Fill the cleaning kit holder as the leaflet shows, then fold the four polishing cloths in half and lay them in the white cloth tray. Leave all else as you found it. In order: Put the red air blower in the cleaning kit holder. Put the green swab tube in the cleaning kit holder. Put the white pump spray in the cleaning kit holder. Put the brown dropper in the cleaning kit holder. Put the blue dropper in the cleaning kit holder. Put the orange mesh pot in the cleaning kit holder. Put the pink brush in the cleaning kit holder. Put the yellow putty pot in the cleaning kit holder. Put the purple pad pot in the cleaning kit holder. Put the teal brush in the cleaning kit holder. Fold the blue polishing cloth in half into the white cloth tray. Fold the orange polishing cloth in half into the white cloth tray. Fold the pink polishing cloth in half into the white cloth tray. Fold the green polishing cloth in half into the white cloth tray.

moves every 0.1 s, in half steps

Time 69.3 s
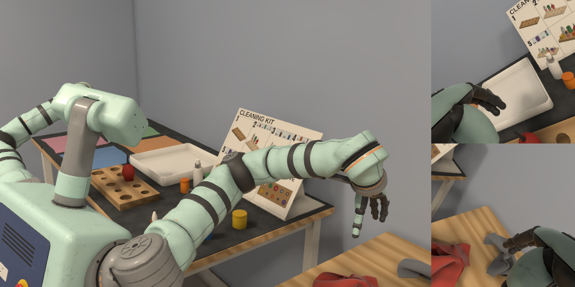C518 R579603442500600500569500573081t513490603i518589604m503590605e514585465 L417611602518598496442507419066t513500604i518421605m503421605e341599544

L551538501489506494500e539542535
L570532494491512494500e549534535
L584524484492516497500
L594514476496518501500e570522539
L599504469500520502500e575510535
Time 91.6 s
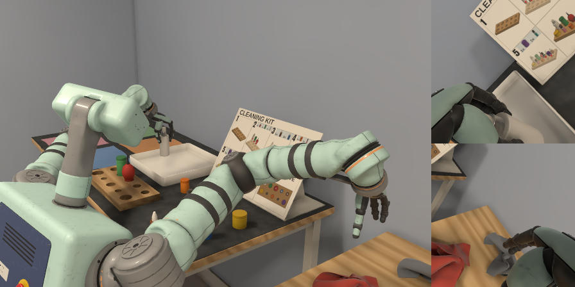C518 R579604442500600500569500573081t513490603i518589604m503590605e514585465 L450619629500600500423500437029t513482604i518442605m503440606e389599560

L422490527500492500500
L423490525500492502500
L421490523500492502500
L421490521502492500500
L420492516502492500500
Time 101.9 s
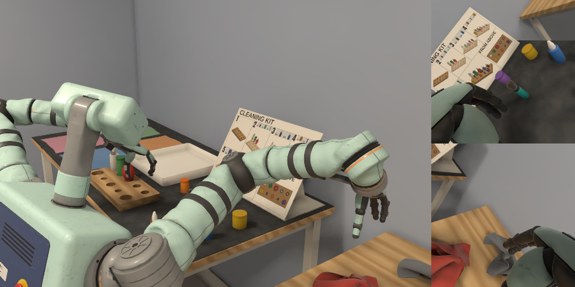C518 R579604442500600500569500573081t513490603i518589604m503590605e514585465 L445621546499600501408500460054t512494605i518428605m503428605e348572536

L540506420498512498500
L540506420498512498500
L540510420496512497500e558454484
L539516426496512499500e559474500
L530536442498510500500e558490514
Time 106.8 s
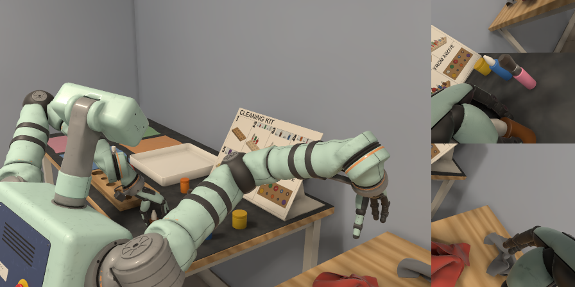C518 R579604441500600500569500573081t513490603i518589604m503590605e514585465 L458648522500600501404500472021t513480604i518447606m503445605e375568542

L498454502i499511496e476500498
L496440510t501484496
L492434521
L486452544500494500500t501482495i499512496m501505498
L480474566500490500500
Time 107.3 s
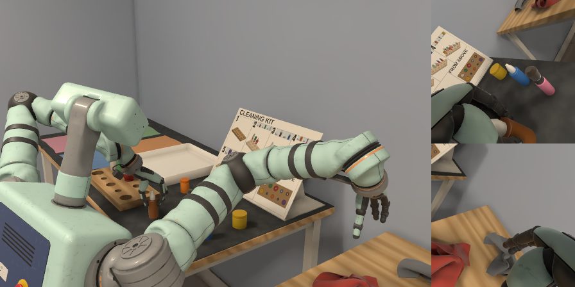C518 R579604441500600500569500573081t513490603i518589604m503590605e514585465 L456634528500600500405500470021t513479604i518447605m503445605e364568540

L477488575500490500500
L476494579500490500500
L476496579502488500500
L476498577502488500500
L478496577502490500500
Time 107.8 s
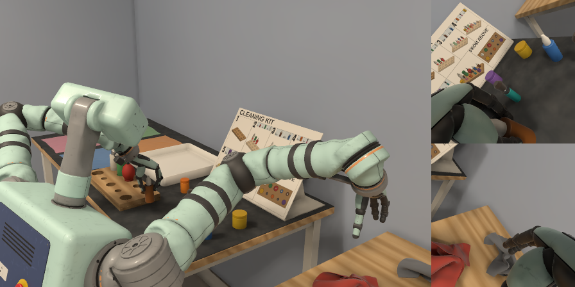C518 R579604442500600500569500573081t513490603i518589604m503590605e514585465 L450633551500600500408500460021t512479604i518447605m504445605e355576541

L478496577500490500500
L476496577500490500500
L476498577502490500500
L478496577502490500500
L479498575502490500500
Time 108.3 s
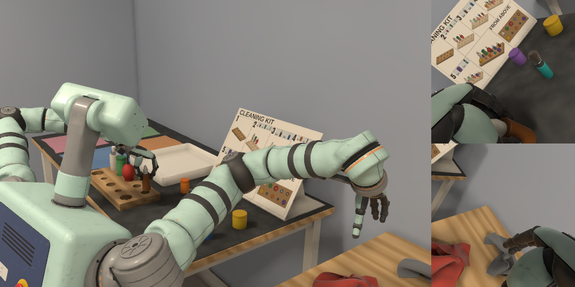C518 R579604442500600500569500573081t513490603i518589604m503590605e514585465 L444633573500600499412500452021t512479604i518447605m504445605e352579542

L477506571502488500500
L481514564502490500500t503482495
L488526543502494500500
L495536517
L497528504
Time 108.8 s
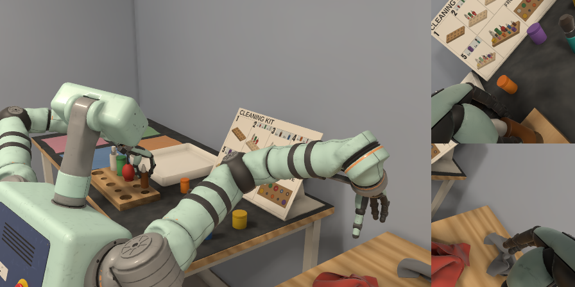C518 R579604442500600500569500573081t513490603i518589604m503590605e514585465 L440639588500600499416500446021t513479604i518447605m504445605e355579543

L498516498
L499506496
hold
hold
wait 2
L501494496
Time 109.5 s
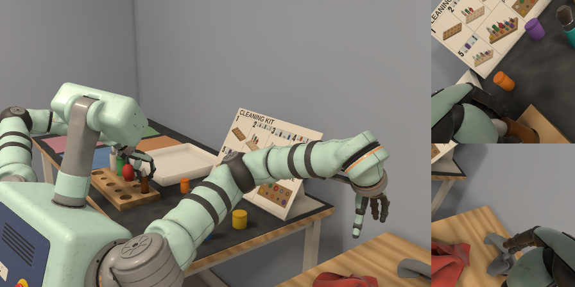C518 R579604442500600500569500573081t513490603i518589604m503590605e514585465 L439642588500600500416500446021t513479604i518447605m504445605e355580544

L501494494
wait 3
L498496498
hold
L496498497
L497500495
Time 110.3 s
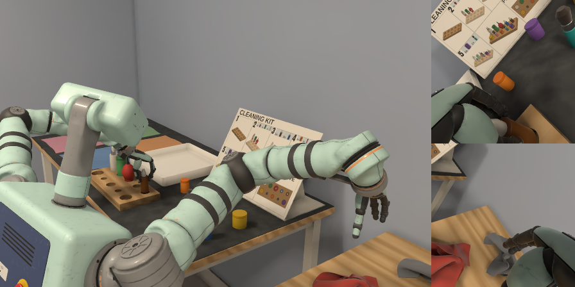C518 R579604442500600500569500573081t513490603i518589604m503590605e514585465 L439642588500600500416500446021t513479604i518447605m504445605e355580544

L499500496
L500500498
L500502498
L499502496
L499502496
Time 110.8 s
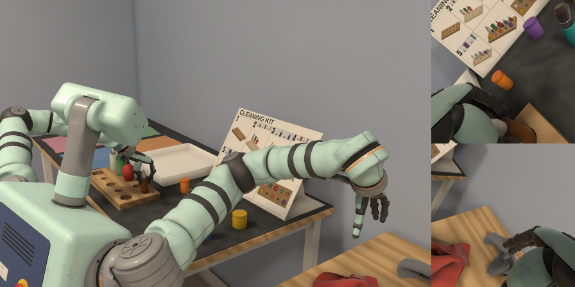C518 R579604442500600500569500573081t513490603i518589604m503590605e514585465 L439644588500600500416500446021t513479604i518447605m504445605e355580544

L499502496
L499504496
L498506498
L500506498
L501504496
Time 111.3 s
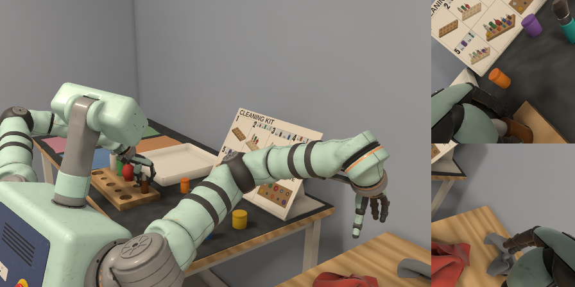C518 R579604442500600500569500573081t513490603i518589604m503590605e514585465 L439646588500600500416500446021t513479604i518447605m504445605e356580544

L499502496
L498502498
L498502498
L499502496
L499502496
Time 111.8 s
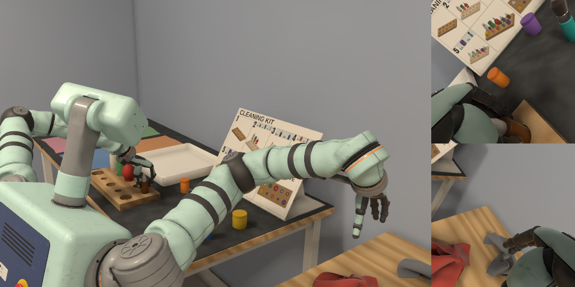C518 R579604441500600500569500573081t513490603i518589604m503590605e514585465 L439647588500600500416500446021t513479604i518447605m504445605e356580544

L498496498
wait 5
Lt501487497i499509497m500504499
Lt500495499i500503499m500501499
Lt500501500i500499500m500499500
Lt500501500i500499500m500499500
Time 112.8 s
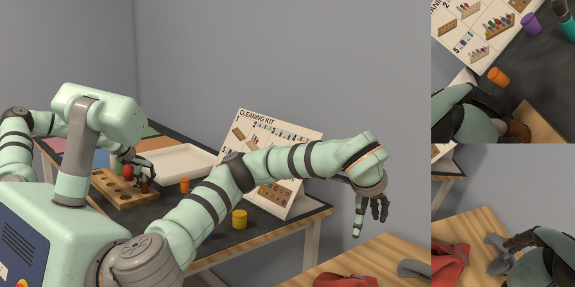C518 R579604442500600500569500573081t513490603i518589604m503590605e514585465 L439647588500600500416500446023t513481605i518445606m504444605e356580544

Lt500502500i500499500m500498500
Lt500502500i500498500m500498500
Lt500505500i500493500m500494500
Lt500510500i500487500m500489500
Lt500511500i499486500m500487500
L501496496t500507500
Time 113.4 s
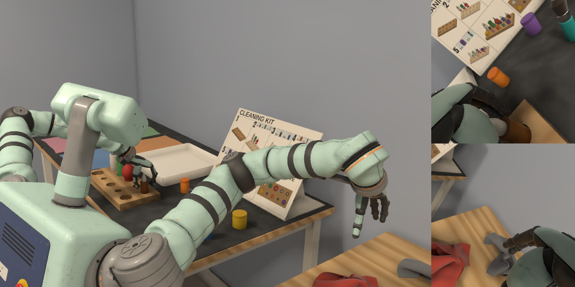C518 R579604442500600500569500573081t513490603i518589604m503590605e514585465 L439647588500600500416500446040t513488605i518435606m503436605e356580544

hold
hold
hold
hold
L498490498
L499480496
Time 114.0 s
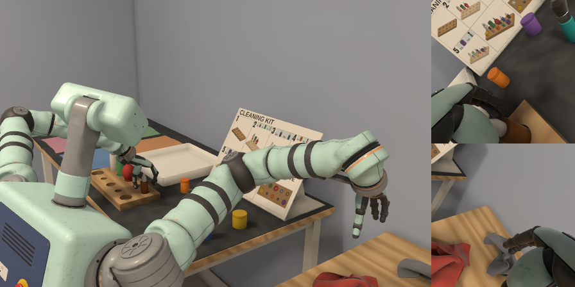C518 R579604442500600500569500573081t513490603i518589604m503590605e514585465 L439647588500600500416500446052t513493605i517429606m503429605e356580544

L499466496
L498452498
L498436498
L501424496
L502420490
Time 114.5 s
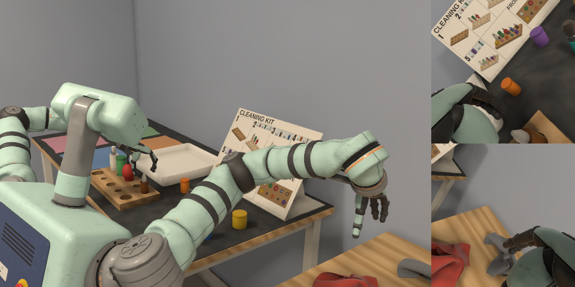C518 R579604442500600500569500573081t513490603i518589604m503590605e514585465 L439633588500600500416500446052t513493605i517429606m503429605e354579542

L503424484
L503434482
L503448482
L502464486
L501478492
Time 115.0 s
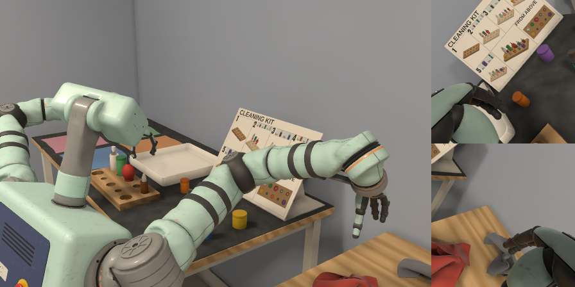C518 R579604442500600500569500573081t513490603i518589604m503590605e514585465 L440617584500600500416500446052t513493605i517429606m503429605e353576541

L501488494
L499494496
hold
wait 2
L496494497
L487492502500496498500
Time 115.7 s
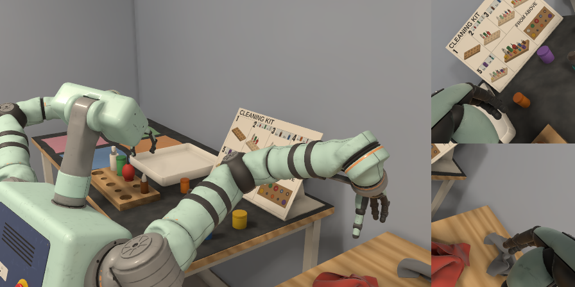C518 R579604442500600500569500573081t513490603i518589604m503590605e514585465 L440616584500600500416500446052t513493605i517429606m503429605e353576541

L475488506500492498500
L464486508500490498500
L456488509498488498500
L452492510496488497500
L454496508496488497500
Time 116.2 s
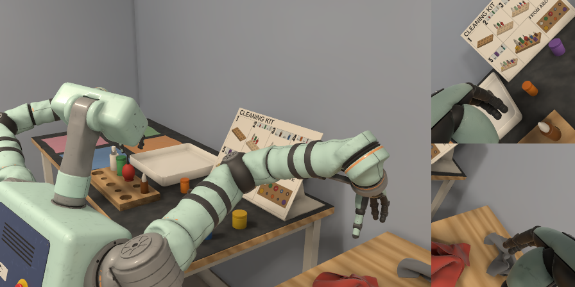C518 R579604442500600500569500573081t513490603i518589604m503590605e514585465 L430614587503600499421502438052t513493605i517429606m503429605e345583540

L461504503494488497500e477538506
L474512497491490494500e484552511
L491518492489494494500e497560520
L511522486490498496500e514560527
L530520477492504499500e529560533
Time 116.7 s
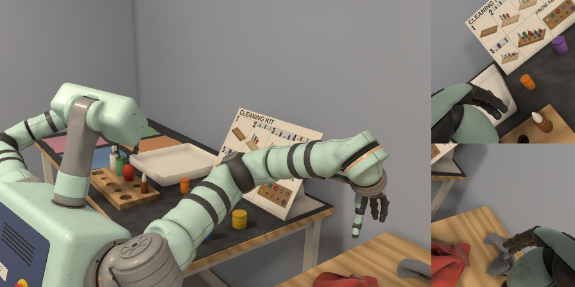C518 R579604442500600500569500573081t513490603i518589604m503590605e514585465 L427619586508599490426499433052t513493605i517429606m503429605e342600544

Re502506500 L550516468494510499500e546556539
L566508461496514499500e560548541
L575500456500516502500e572540541
L582490451506518503500e584530541
L580480449510518504500e585518535
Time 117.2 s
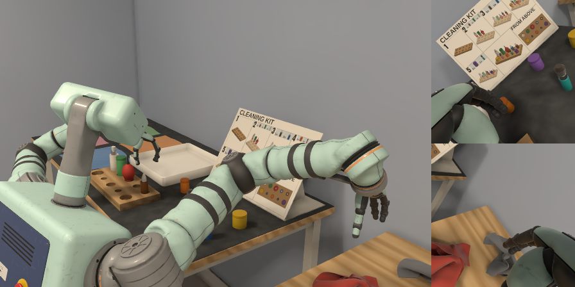C518 R579604442500600500569500573081t513490603i518589604m503590605e514586465 L446621575504599489417497444052t513493605i517429606m503429605e359611555

L572478450510518504500e580508528
L561472452512516502500e572500521
L550476458512512502500e560496515
L536478466510510502500
L522484477506506499500
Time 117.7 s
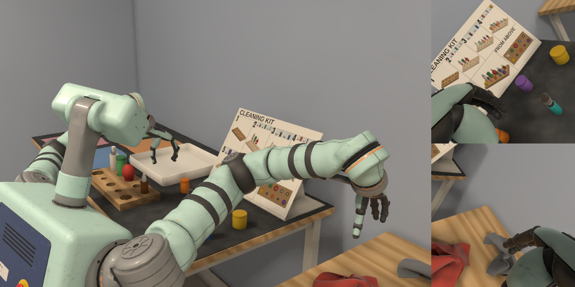C518 R579604441500600500569500573081t513490603i518589604m503590605e514586465 L461615565500600499411499455052t513493605i517429606m503429605e376609560

L510490490504504499500
hold
hold
L498498498
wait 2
L498498498
hold
